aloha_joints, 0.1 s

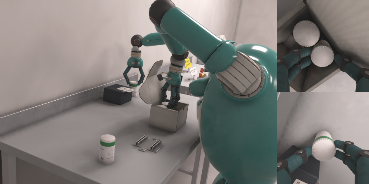R joints 97 68 -94 67 -74 78 -9, 568 -389 945, 0 -1 -100, -89 -45 0, 41, tips 0 -29 145, 12 29 146, -12 29 146. L joints 133 18 -101 108 -72 57 59, 302 -102 956, 11 0 -99, 66 -75 7, 47, tips 0 32 146, 12 -32 147, -12 -32 146. Torso joints 472. Base. Camera 61 1146 1355, 28 -92 -28, -94 -32 9
[2.325, 0.322, -1.770, 1.887, -1.264, 0.996, 1.037, 0.37, 0.000, 0.032, 0.146, 0.012, -0.032, 0.147, -0.012, -0.032, 0.146, 1.698, 1.180, -1.638, 1.172, -1.286, 1.358, -0.165, 0.33, 0.000, -0.029, 0.145, 0.012, 0.029, 0.146, -0.012, 0.029, 0.146, 0.472, 0.000, 0.000, 0.000]

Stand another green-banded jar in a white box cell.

[2.339, 0.338, -1.753, 1.900, -1.247, 1.010, 1.035, 0.38, 0.000, 0.031, 0.145, 0.012, -0.033, 0.147, -0.012, -0.032, 0.146, 1.718, 1.194, -1.633, 1.188, -1.285, 1.380, -0.157, 0.21, 0.000, -0.019, 0.143, 0.012, 0.020, 0.145, -0.012, 0.021, 0.144, 0.472, 0.000, 0.000, 0.000]
